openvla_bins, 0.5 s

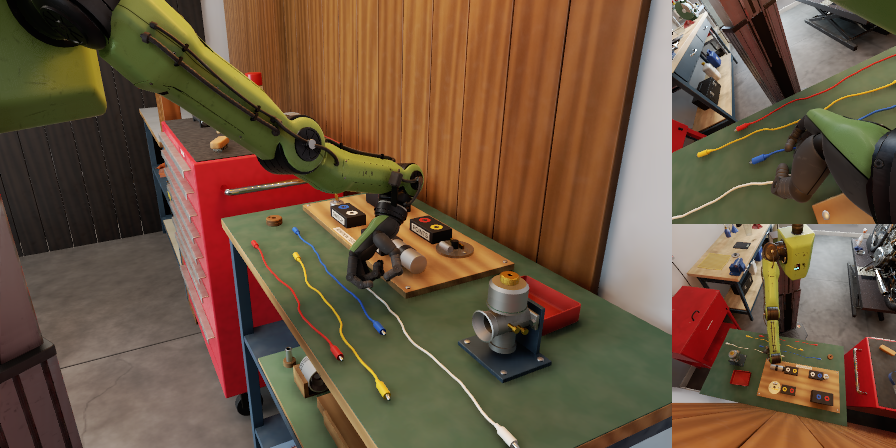R 82 115 947, 26 86 -44, -90 39 22, 11, tips 17 28 106, 18 65 107, 6 44 74, -10 40 66. Base. Camera 518, -3 -93 -38

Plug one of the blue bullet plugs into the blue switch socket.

119 145 111 135 70 168 29 128 128 128 128 128 128 128 128 128 128 128 128 128 128 128
